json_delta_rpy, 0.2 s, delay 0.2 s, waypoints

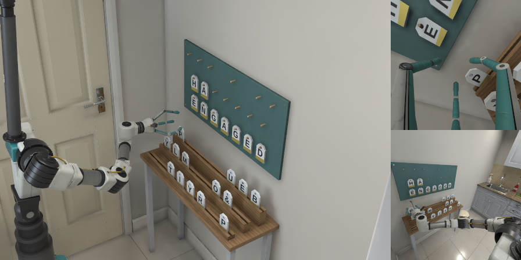R 851 192 208, 99 3 -12, -11 -1 -99, 81, tips 0 -47 200, 41 23 200, -40 24 199. Base. Camera -220 -1792 1536, 44 73 -52, 86 -51 1

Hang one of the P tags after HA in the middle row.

{"arm": {"position": {"x": -1.4, "y": 4.5, "z": -45.6}, "rotation": {"roll": 0.1, "pitch": -0.6, "yaw": 0.2}, "thumb": {"thumb_x": 0.0, "thumb_y": -0.2, "thumb_z": 0.0}, "index": {"index_x": 0.2, "index_y": 0.0, "index_z": 0.0}, "middle": {"middle_x": -0.3, "middle_y": 0.1, "middle_z": 0.0}}, "base": {"forward": 0.0, "left": -0.4, "turn_left": 0.0}}
